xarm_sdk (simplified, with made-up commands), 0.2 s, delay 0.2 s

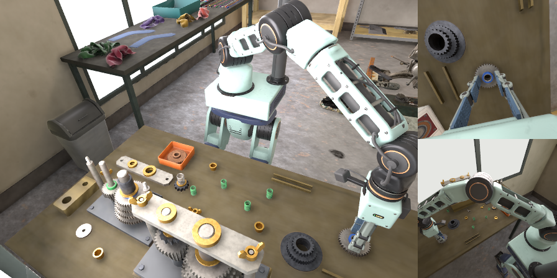R 411 511 36, 0 0 -100, -100 -1 0, 41. Base. Camera 855 392 649, -64 -42 -64, -50 87 -7
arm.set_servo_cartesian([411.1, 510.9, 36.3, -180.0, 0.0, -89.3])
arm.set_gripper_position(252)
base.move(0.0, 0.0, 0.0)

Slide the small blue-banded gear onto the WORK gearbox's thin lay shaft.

arm.set_servo_cartesian([411.4, 511.1, 36.5, -180.0, 0.0, -89.3])
arm.set_gripper_position(0)
base.move(0.0, 0.1, 0.0)
